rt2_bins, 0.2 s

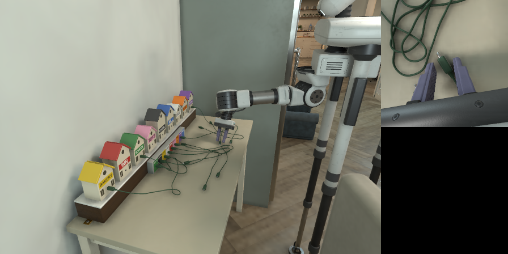R 645 -82 23, 11 49 -87, 98 -20 1, 28. Base. Camera 381 1132 642, 32 -86 -40, -94 -33 -3

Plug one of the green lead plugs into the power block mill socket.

0 128 128 125 128 128 128 191 128 128 128
